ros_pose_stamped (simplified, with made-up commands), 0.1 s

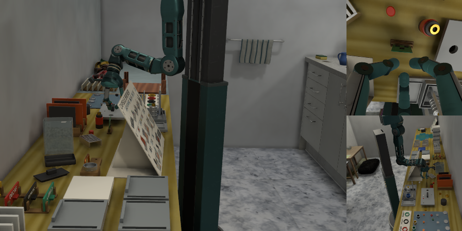R 280 -143 124, 0 -3 -100, -77 -64 2, 22, tips 0 -19 152, 17 10 152, -17 10 152. Base. Camera 936 1643 620, -46 -84 -27, -88 47 3
pose: {position: {x: 0.2798, y: -0.1431, z: 0.1243}, orientation: {x: 0.906, y: -0.423, z: 0.006, w: 0.014}}
gripper: {position: 0.0216}
thumb: {thumb_x: 0.0000, thumb_y: -0.0189, thumb_z: 0.1522}
index: {index_x: 0.0165, index_y: 0.0095, index_z: 0.1525}
middle: {middle_x: -0.0167, middle_y: 0.0097, middle_z: 0.1525}
base: {forward: 0.0000, left: 0.0000, turn_left: 0.000}

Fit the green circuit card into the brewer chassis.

pose: {position: {x: 0.2919, y: -0.1445, z: 0.1127}, orientation: {x: 0.885, y: -0.466, z: 0.004, w: -0.001}}
gripper: {position: 0.0221}
thumb: {thumb_x: 0.0000, thumb_y: -0.0191, thumb_z: 0.1523}
index: {index_x: 0.0167, index_y: 0.0099, index_z: 0.1526}
middle: {middle_x: -0.0169, middle_y: 0.0100, middle_z: 0.1526}
base: {forward: 0.0002, left: 0.0000, turn_left: 0.001}
